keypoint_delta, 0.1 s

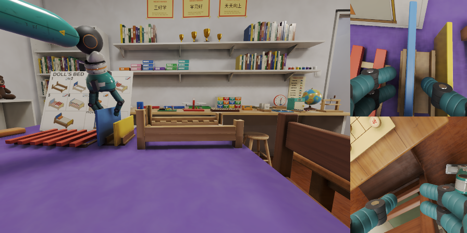R 401 -21 -24, 5 100 7, -56 9 -82, 25, tips 0 -22 145, 12 21 146, -12 21 147. L -240 63 529, 1 91 41, 100 0 -3, 28, tips 0 23 146, 12 -22 147, -12 -22 147. Base. Head 34 9. Camera 950, 0 15 99, 100 0 0

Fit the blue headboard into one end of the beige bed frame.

R500500500498500496503500504t500500500i500500500m500500500 L500500500490500500510500500t500495500i500505500m500505500 B500500500
